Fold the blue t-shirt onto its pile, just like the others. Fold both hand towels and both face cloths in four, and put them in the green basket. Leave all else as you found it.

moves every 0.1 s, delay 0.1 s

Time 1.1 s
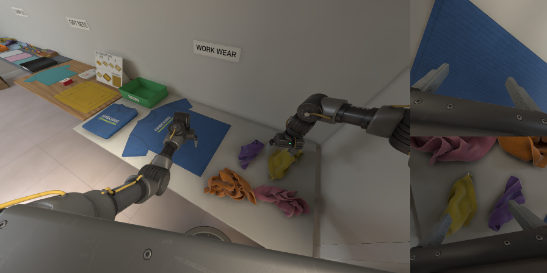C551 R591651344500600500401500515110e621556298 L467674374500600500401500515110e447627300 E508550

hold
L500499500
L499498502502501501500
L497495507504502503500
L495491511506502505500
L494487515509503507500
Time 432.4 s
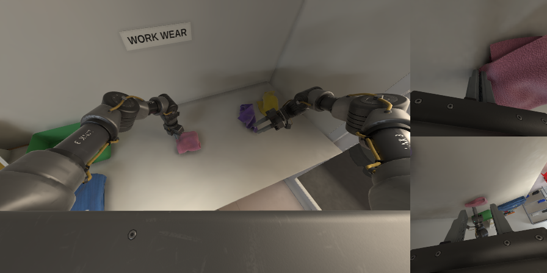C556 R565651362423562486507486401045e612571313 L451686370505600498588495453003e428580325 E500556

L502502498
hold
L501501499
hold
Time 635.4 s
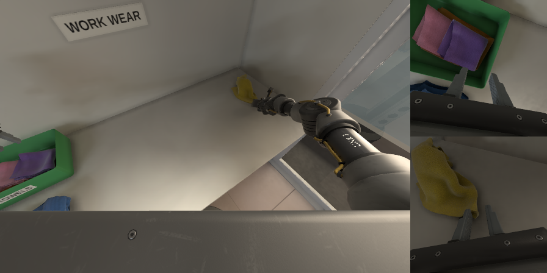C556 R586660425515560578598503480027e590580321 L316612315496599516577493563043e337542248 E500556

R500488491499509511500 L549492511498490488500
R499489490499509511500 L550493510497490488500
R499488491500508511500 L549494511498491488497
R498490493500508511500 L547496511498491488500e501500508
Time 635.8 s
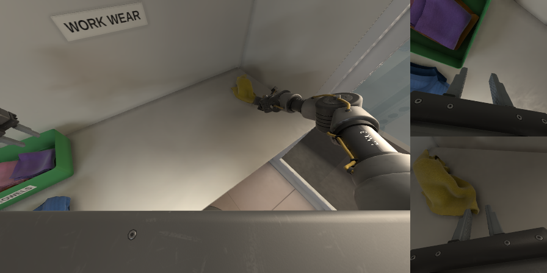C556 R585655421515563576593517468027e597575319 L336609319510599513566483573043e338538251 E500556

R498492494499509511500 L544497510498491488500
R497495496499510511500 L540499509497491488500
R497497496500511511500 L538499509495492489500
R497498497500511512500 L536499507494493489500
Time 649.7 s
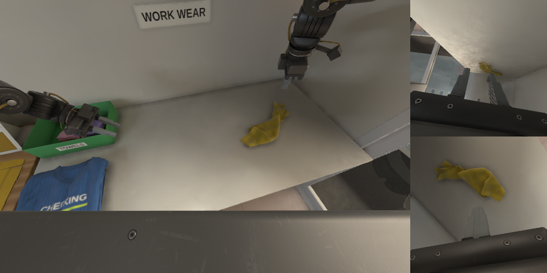C556 R569581359517598513480517403000e596496305 L408611330579561500500500600034e342546268 E500556

hold
R501500500
hold
hold
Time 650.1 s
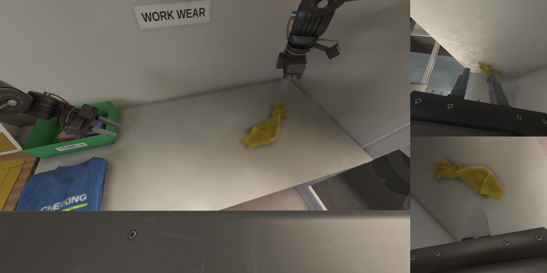C556 R568581359516598513480516403000e596496305 L408611330579561500500500600034e341546268 E500556

hold
hold
R499505500499496500500
R497509499498492500510
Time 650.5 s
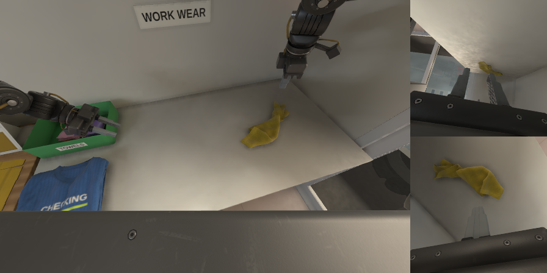C556 R568581359516598513480516403000e596496305 L408611330579561500500500600034e342546268 E500556

R494515497497487499508
R492519496497484499510
R492522496496482500500
R493523497496482500507
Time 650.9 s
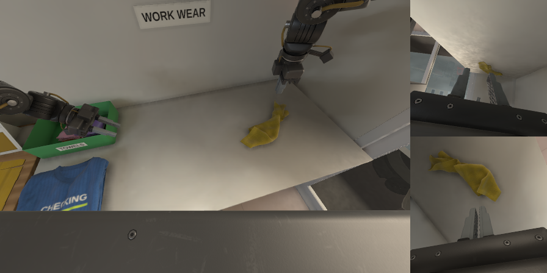C556 R565588358515598512500512401006e596500308 L408611330579561500500500600034e342546268 E500556

R493523497496482500500
R492523497496482500504
R492524496496481500500
R492525497496482499504e500518511
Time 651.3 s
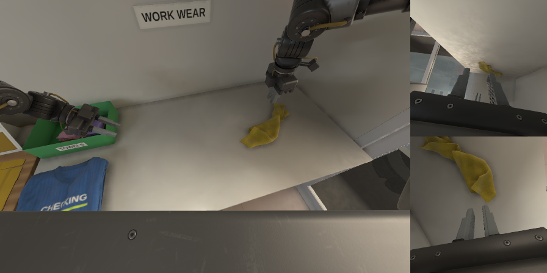C556 R562597356512599509526505404017e595505311 L408611330579561500500500600034e342546268 E500556

R493526497496482499500
R493527497496482500503
R493526497496482500500
R492526497496482500504
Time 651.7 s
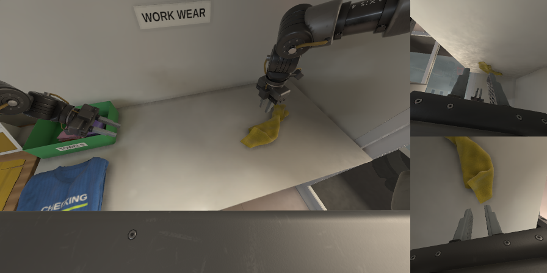C556 R559609355511599506551500414024e593513316 L408612330579561500500500600034e342546268 E500556

R493526498497482500500e496521510
R493527497497482500500e498524510
R494528497496482500500
R493529498497482500504
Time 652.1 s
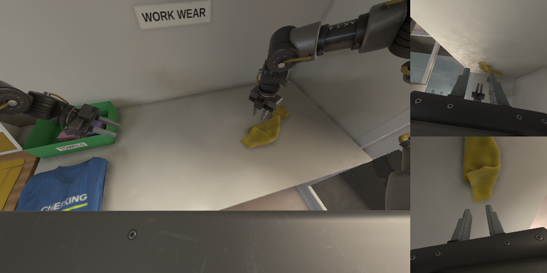C556 R556620354510599503572495430028e592521320 L408611330579561500500500600034e342546268 E500556

R493530498498482500500
R493529497498482501500e499526507
R494531497498481501500e499528507
R495532498498481501500e495526507
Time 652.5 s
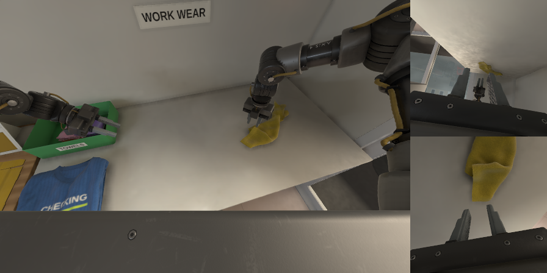C556 R553632353509600502587493452032e590531324 L408611330579561500500500600034e342546268 E500556

R494533498498481501500
R493533497498482501503
R494533498498482501500e493525505
R494533498498482501504e495529504
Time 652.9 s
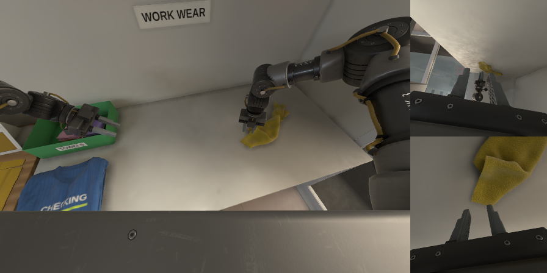C556 R550646352507600501597493478032e586541326 L408611330579561500500500600034e342546268 E500556

R496527498498486501500e497524503
R497520499499490500500e496515503
R498511500500494500500e497507502
hold
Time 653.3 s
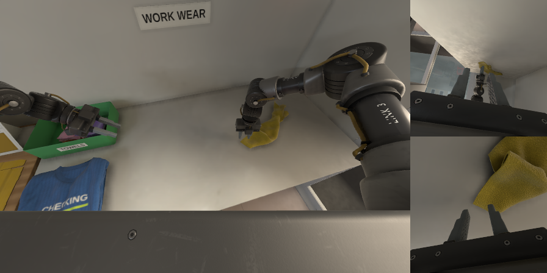C556 R549657352507600500600493497036e584549327 L408612330579561500500500600034e341546268 E500556

R500498500
hold
hold
hold
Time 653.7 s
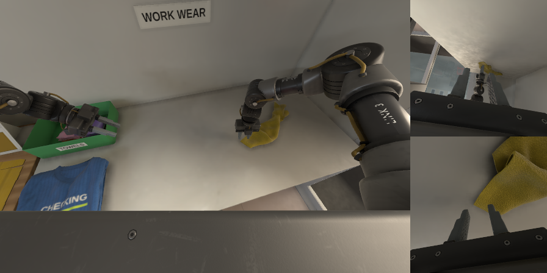C556 R549657352507600500600493498036e585548327 L408611330579561500500500600034e342546268 E500556

R499509500e501513500
R499518499e502522499
R500521499e499522500
R500517500e498516500
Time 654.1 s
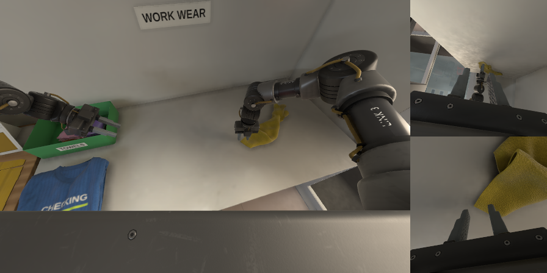C556 R549662351507600500600493498036e585555327 L408612330579561500500500600034e342546268 E500556

R499512500e498512500
R499509499e500510499
R500506500e503510498
R501504500e502509499
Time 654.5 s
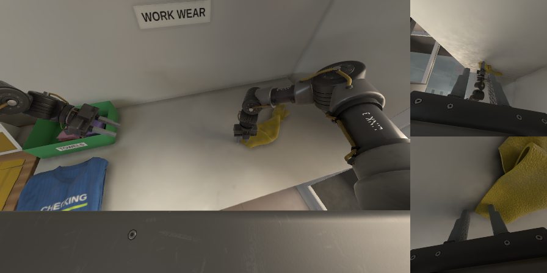C556 R548667351507600500600493498036e585560327 L408611330579561500500500600034e342546268 E500556

R500503500e503506498
Re501502499
hold
hold
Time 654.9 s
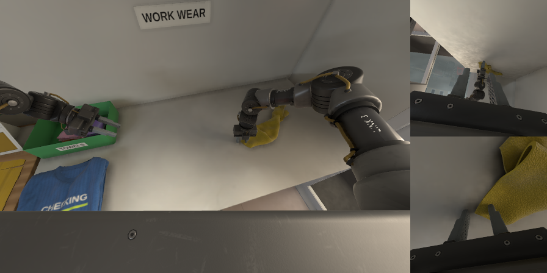C556 R548667352507600500600493498036e585561327 L408612330579561500500500600034e342546268 E500556

R502502500500500500494
R503502500500500499488
R505502500
R504503500500500499492
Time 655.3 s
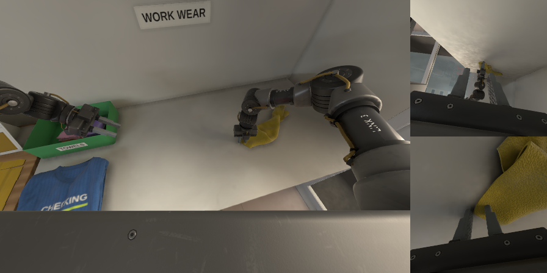C556 R549667352508600500600492498024e585561327 L408612330579561500500500600034e342546268 E500556

R505503500500500498500
R504503500499500498494
R505502500
R504502500500500500495
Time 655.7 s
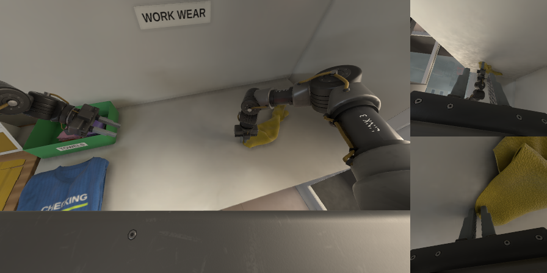C556 R551667352511599500599489498010e584560327 L408612330579561500500500600034e342546268 E500556

R503502499500500500495
hold
hold
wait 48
R502499500
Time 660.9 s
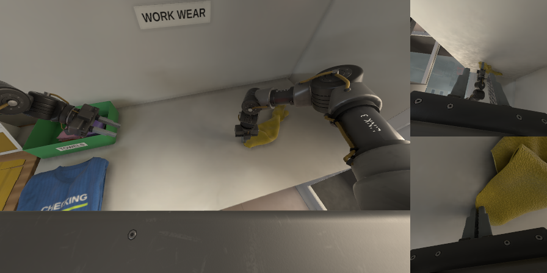C556 R551667352511599500599489498003e585560327 L408612330579561500500500600034e342546268 E500556

R502496500
R502490500
R502485500
R502481500
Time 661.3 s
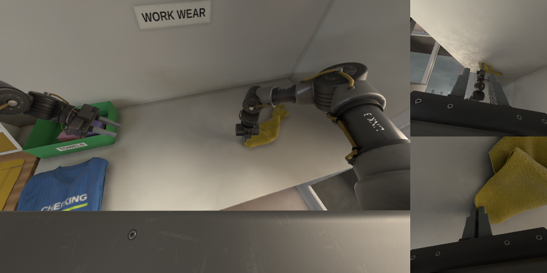C556 R552663351511599500599489498003e586558326 L408612330579561500500500600034e342546268 E500556

R501479500
R500477499501501501500
R500475500501503502500
R499474500501504503500
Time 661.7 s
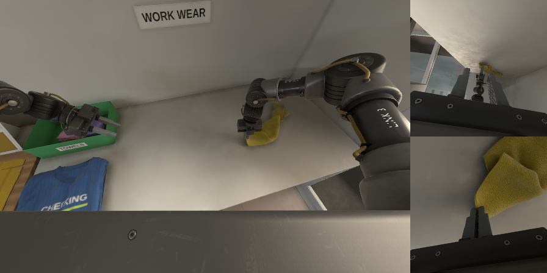C556 R552654351509600500599491496003e590551326 L408612330579561500500500600034e342546268 E500556

R497471499502505503500
R497468498502505503500
R495466498502505504500
R495464498502505504500
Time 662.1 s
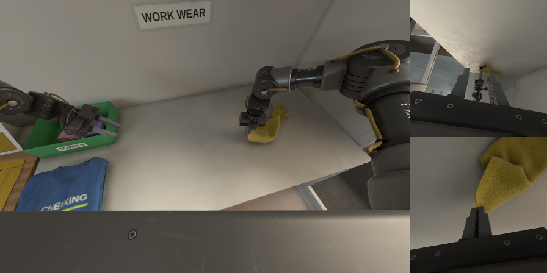C556 R551641351504600503599496488003e595543323 L408612330579561500500500600034e342546268 E500556

R494464498502504503500e508475494
R494463498501504503500e505474494
R493461497501505504500
R493461497502505504500e508474491
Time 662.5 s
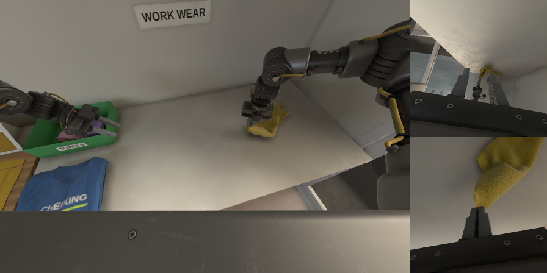C556 R548624350500600506598501482003e599533320 L408611330579561500500500600034e342546268 E500556

R493463497502505503500e503468491
R493463497502505503500e500469491
R492464497501505504500e504475490
R493465497501506505500
